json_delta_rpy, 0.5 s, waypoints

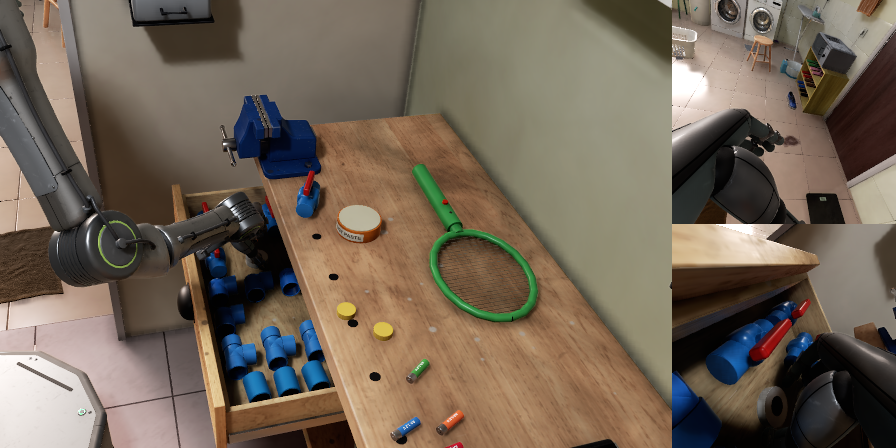R 441 -507 25, 33 -26 -91, 62 79 0, 36, tips 18 19 148, 18 93 149, 7 52 87, -12 48 76, -26 47 68. L 670 335 304, 49 -58 -65, -61 -76 22, 114, tips 18 13 147, 25 -124 148, 5 -124 149, -15 -125 145, -33 -123 122. Camera -573 -1119 1058, 72 30 -62, 44 -90 7

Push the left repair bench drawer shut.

{"right": {"position": {"x": -9.3, "y": 10.1, "z": 72.7}, "grip": 0.32, "thumb": {"thumb_x": 0.2, "thumb_y": 0.0, "thumb_z": 0.0}, "index": {"index_x": 0.0, "index_y": -0.2, "index_z": 0.0}, "middle": {"middle_x": 0.0, "middle_y": -0.1, "middle_z": 1.2}, "ring": {"ring_x": 0.0, "ring_y": 0.5, "ring_z": 2.0}, "little": {"little_x": 0.4, "little_y": -0.6, "little_z": 1.8}}, "left": {"position": {"x": -0.1, "y": -0.1, "z": 0.1}, "rotation": {"roll": 0.0, "pitch": -0.1, "yaw": 0.0}}}
